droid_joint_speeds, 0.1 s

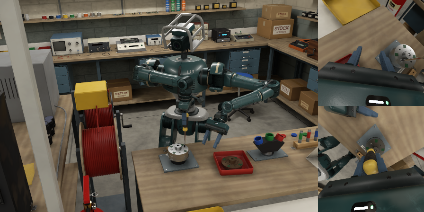R joints 108 -8 -96 64 -71 91 159, 454 112 247, 0 0 -100, 100 5 0, 29. L joints 90 74 -101 125 -128 45 46, 492 248 154, 66 -25 -70, -35 -94 0, 52. Torso joints 459. Base. Camera 1789 441 962, -86 -30 -42, -32 95 -3

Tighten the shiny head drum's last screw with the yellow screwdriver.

[0.00, 0.00, 0.00, 0.00, 0.00, 0.00, 0.00, 1.00, 0.00, 0.00, 0.00, 0.00, 0.00, 0.00, 0.00, 0.53, 0.000, 0.000, 0.000, 0.00]
